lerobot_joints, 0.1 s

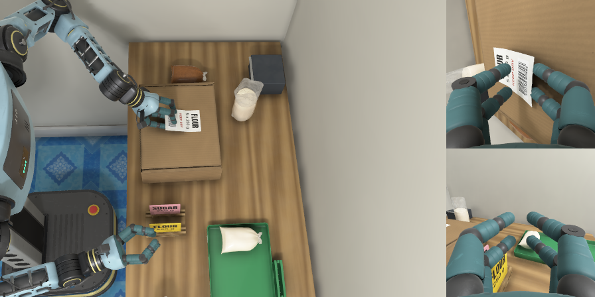R joints -46 21 -2 131 4 11 98, 409 -198 209, 95 29 9, 29 -96 2, 14, tips 18 -15 131, 19 16 131, -19 16 131, -19 -15 131. L joints 20 59 -49 130 19 -66 63, 466 194 130, 65 -10 -76, -76 -1 -65, 26, tips 19 22 131, 19 -20 130, -19 -20 131, -19 21 131. Torso joints 763. Base. Camera 459 -496 1465, 12 40 -91, 99 -9 9
{"right_j1.pos": -45.5, "right_j2.pos": 21.0, "right_j3.pos": -1.7, "right_j4.pos": 131.3, "right_j5.pos": 4.2, "right_j6.pos": 11.5, "right_j7.pos": 97.7, "right_grip.pos": 13, "right_thumb_x.pos": 18.2, "right_thumb_y.pos": -14.9, "right_thumb_z.pos": 130.8, "right_index_x.pos": 18.6, "right_index_y.pos": 15.5, "right_index_z.pos": 130.6, "right_middle_x.pos": -18.6, "right_middle_y.pos": 15.6, "right_middle_z.pos": 131.1, "right_ring_x.pos": -18.6, "right_ring_y.pos": -14.8, "right_ring_z.pos": 131.1, "left_j1.pos": 20.2, "left_j2.pos": 59.3, "left_j3.pos": -48.8, "left_j4.pos": 130.1, "left_j5.pos": 19.2, "left_j6.pos": -65.8, "left_j7.pos": 63.4, "left_grip.pos": 23, "left_thumb_x.pos": 18.7, "left_thumb_y.pos": 22.4, "left_thumb_z.pos": 130.8, "left_index_x.pos": 18.6, "left_index_y.pos": -19.7, "left_index_z.pos": 130.4, "left_middle_x.pos": -18.6, "left_middle_y.pos": -19.6, "left_middle_z.pos": 131.0, "left_ring_x.pos": -18.6, "left_ring_y.pos": 20.6, "left_ring_z.pos": 130.6, "t1.pos": 763.1, "forward.pos": 0.0, "left.pos": 0.0, "turn_left.pos": 0.0}

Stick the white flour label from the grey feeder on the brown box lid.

{"right_j1.pos": -45.5, "right_j2.pos": 21.0, "right_j3.pos": -1.7, "right_j4.pos": 131.3, "right_j5.pos": 4.2, "right_j6.pos": 11.4, "right_j7.pos": 97.7, "right_grip.pos": 13, "right_thumb_x.pos": 18.2, "right_thumb_y.pos": -15.6, "right_thumb_z.pos": 130.9, "right_index_x.pos": 18.6, "right_index_y.pos": 16.0, "right_index_z.pos": 130.6, "right_middle_x.pos": -18.6, "right_middle_y.pos": 15.5, "right_middle_z.pos": 131.0, "right_ring_x.pos": -18.6, "right_ring_y.pos": -14.8, "right_ring_z.pos": 131.1, "left_j1.pos": 20.1, "left_j2.pos": 59.5, "left_j3.pos": -48.8, "left_j4.pos": 130.3, "left_j5.pos": 19.3, "left_j6.pos": -65.8, "left_j7.pos": 63.4, "left_grip.pos": 45, "left_thumb_x.pos": 18.7, "left_thumb_y.pos": 39.4, "left_thumb_z.pos": 129.8, "left_index_x.pos": 18.6, "left_index_y.pos": -27.1, "left_index_z.pos": 130.9, "left_middle_x.pos": -18.6, "left_middle_y.pos": -28.0, "left_middle_z.pos": 131.5, "left_ring_x.pos": -18.6, "left_ring_y.pos": 40.6, "left_ring_z.pos": 129.6, "t1.pos": 763.1, "forward.pos": 0.1, "left.pos": -0.2, "turn_left.pos": 0.0}
